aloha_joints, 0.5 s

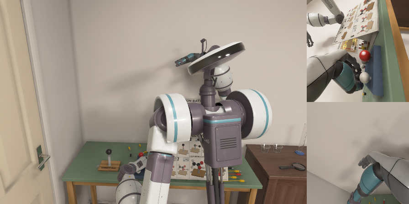R joints 80 25 -14 127 55 -100 105, 619 -55 710, 24 89 -38, 94 -31 -13, 119, tips 21 -14 152, 30 130 154, 6 130 155. L joints -17 15 12 126 -93 38 59, 464 246 61, 86 -2 -52, -22 89 -40, 29, tips 21 -30 153, 34 -82 155, 8 -78 154. Torso joints 522. Base. Camera -762 471 926, 92 -24 -32, -25 -97 1
[-0.290, 0.260, 0.217, 2.191, -1.618, 0.658, 1.038, 0.25, 0.021, -0.030, 0.153, 0.034, -0.082, 0.155, 0.008, -0.078, 0.154, 1.393, 0.430, -0.238, 2.219, 0.961, -1.744, 1.836, 1.00, 0.021, -0.014, 0.152, 0.030, 0.130, 0.154, 0.006, 0.130, 0.155, 0.522, 0.000, 0.000, 0.000]

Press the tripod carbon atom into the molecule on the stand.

[-0.324, 0.305, 0.321, 2.268, -1.500, 0.704, 1.218, 0.12, 0.024, -0.058, 0.145, 0.032, -0.069, 0.151, 0.008, -0.066, 0.149, 1.393, 0.429, -0.239, 2.219, 0.960, -1.744, 1.837, 1.00, 0.021, -0.014, 0.152, 0.030, 0.130, 0.154, 0.006, 0.130, 0.155, 0.522, 0.000, 0.000, 0.000]
